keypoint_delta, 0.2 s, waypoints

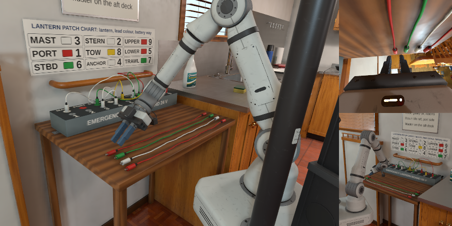R -153 348 679, -49 64 -59, 77 0 -64, 22. Base. Camera 392, 2 33 94, 100 -6 0

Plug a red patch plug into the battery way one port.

R489514488500500499500500499 B500500500
